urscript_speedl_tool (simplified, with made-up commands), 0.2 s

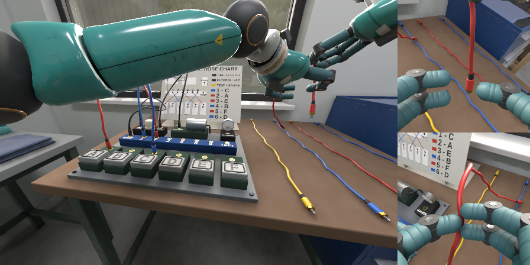R 308 -31 403, -32 59 74, 92 2 38, 0, tips 0 -11 129, 12 5 131, -12 4 131. L 255 36 342, 81 42 41, 54 -26 -80, 25, tips 0 21 130, 12 -20 130, -12 -21 131. Base. Head 0 23. Camera 252, 0 39 92, 100 0 0

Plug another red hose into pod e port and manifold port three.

right: speedl(in_tool([0.000, 0.000, 0.000, 0.00, 0.00, 0.00]), a=5)
right: rq_move(255)
right: set_thumb([0.000, 0.000, 0.000])
right: set_index([0.000, 0.000, 0.000])
right: set_middle([0.000, 0.000, 0.000])
left: speedl(in_tool([-0.032, 0.030, 0.091, -0.03, -0.08, 0.06]), a=5)
left: rq_move(205)
left: set_thumb([0.000, 0.000, 0.000])
left: set_index([0.000, 0.000, 0.000])
left: set_middle([0.000, 0.000, 0.000])
set_base([0.000, 0.000, 0.00])
set_head([0.00, 0.00])
